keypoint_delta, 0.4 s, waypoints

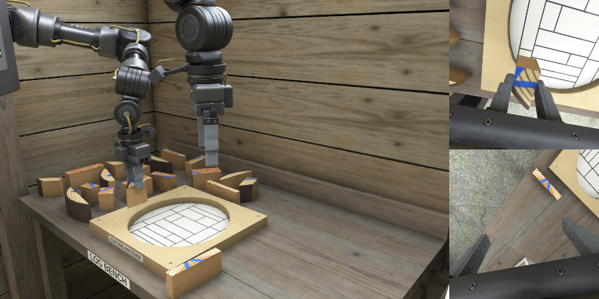R -34 203 677, 0 100 0, -16 0 99, 110. L -262 410 1041, 0 100 0, 73 0 -69, 32. Base. Camera 556, 0 29 96, 100 1 0

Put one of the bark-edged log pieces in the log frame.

R500500499 L501523499494500505507500493
